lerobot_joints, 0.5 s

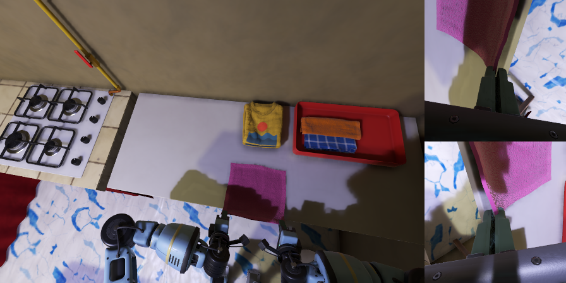R joints 101 37 -97 135 29 -94 10, 447 -121 62, 63 0 -78, 78 -1 63, 3. L joints 104 33 -99 132 31 -93 11, 451 100 60, 62 -1 -78, -78 1 -62, 3. Torso joints 385. Base. Camera 455 60 898, 34 15 -93, 14 -98 -11
{"right_j1.pos": 101.4, "right_j2.pos": 36.9, "right_j3.pos": -97.4, "right_j4.pos": 134.9, "right_j5.pos": 29.3, "right_j6.pos": -93.9, "right_j7.pos": 9.5, "right_grip.pos": 3, "left_j1.pos": 103.7, "left_j2.pos": 32.8, "left_j3.pos": -99.4, "left_j4.pos": 132.2, "left_j5.pos": 31.1, "left_j6.pos": -93.1, "left_j7.pos": 10.6, "left_grip.pos": 2, "t1.pos": 385.2, "forward.pos": 0.0, "left.pos": 0.0, "turn_left.pos": 0.0}

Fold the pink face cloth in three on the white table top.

{"right_j1.pos": 105.7, "right_j2.pos": 37.1, "right_j3.pos": -89.3, "right_j4.pos": 129.7, "right_j5.pos": 56.4, "right_j6.pos": -92.0, "right_j7.pos": 2.3, "right_grip.pos": 3, "left_j1.pos": 106.7, "left_j2.pos": 33.2, "left_j3.pos": -90.3, "left_j4.pos": 127.1, "left_j5.pos": 57.0, "left_j6.pos": -91.7, "left_j7.pos": 2.5, "left_grip.pos": 3, "t1.pos": 385.9, "forward.pos": 0.0, "left.pos": 0.0, "turn_left.pos": 0.0}
